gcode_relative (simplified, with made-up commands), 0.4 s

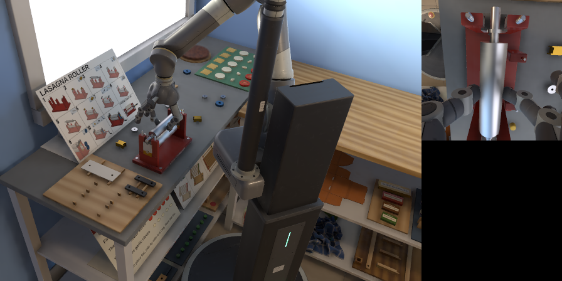R 330 297 998, -2 2 -100, 76 65 0, 28, tips 0 -27 175, 30 94 176, 0 24 178, -30 94 176. Base. Camera -822 657 1870, 71 -35 -62, -38 -92 8

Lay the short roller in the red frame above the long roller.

G91 G1 X3.9 Y-5.4 Z-6.1 A0.2 B0.1 C0.1 S12.8
